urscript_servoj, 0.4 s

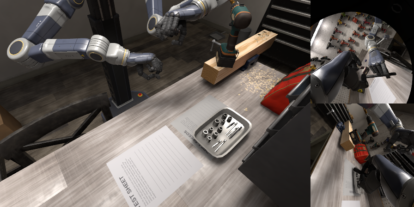R joints 63 62 -89 104 85 -32 -52, 529 -94 169, 55 25 -80, 21 89 42, 0, tips 17 37 106, 19 58 108, 6 44 65, -10 42 58, -22 42 52. L joints -25 67 33 65 43 -115 -88, 539 -58 303, 18 -55 -81, 41 79 -45, 17, tips 16 -24 106, 17 -70 107, 6 -43 74, -10 -40 66, -21 -39 60. Torso joints 600. Camera 917 -413 573, -52 42 -75, 62 78 0
servoj([1.0919, 1.0809, -1.5578, 1.8222, 1.4758, -0.5636, -0.9066]) # right
rq_move(255) # right
set_thumb([0.017, 0.037, 0.106]) # right
set_index([0.019, 0.058, 0.108]) # right
set_middle([0.006, 0.044, 0.065]) # right
set_ring([-0.010, 0.042, 0.058]) # right
set_little([-0.022, 0.042, 0.052]) # right
servoj([-0.4341, 1.1620, 0.5726, 1.1378, 0.7469, -2.0143, -1.5305]) # left
rq_move(209) # left
set_thumb([0.016, -0.024, 0.106]) # left
set_index([0.017, -0.070, 0.107]) # left
set_middle([0.006, -0.043, 0.074]) # left
set_ring([-0.010, -0.040, 0.066]) # left
set_little([-0.021, -0.039, 0.060]) # left
set_torso([0.600])

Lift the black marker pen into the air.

servoj([1.0898, 1.0480, -1.4620, 1.8423, 1.7960, -0.7346, -1.4148]) # right
set_thumb([0.020, 0.057, 0.093]) # right
set_index([0.023, 0.038, 0.093]) # right
set_middle([0.006, 0.045, 0.064]) # right
set_ring([-0.010, 0.043, 0.056]) # right
servoj([-0.3646, 1.2142, 0.4595, 0.9243, 0.8697, -2.0141, -1.6994]) # left
set_thumb([0.017, -0.024, 0.106]) # left
set_index([0.017, -0.069, 0.108]) # left
